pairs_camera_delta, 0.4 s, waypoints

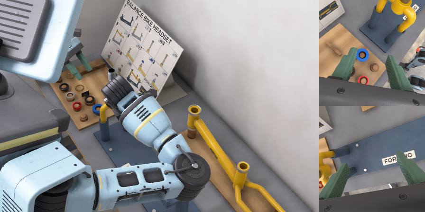R -73 48 1365, 21 43 88, 45 76 -47, 82. L -279 -125 1574, 55 78 30, -45 58 -67, 51. Base. Camera 1276, 2 -69 -73

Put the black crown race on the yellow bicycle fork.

R: position x=+90 y=+19 z=-11 rotation rx=-0.2 ry=+13.8 rz=+21.3 grip=-7 | L: position x=-63 y=-14 z=+66 rotation rx=+3.4 ry=-20.6 rz=-15.1 grip=-3 | base forward=+0 left=+0 turn_left=+0.0
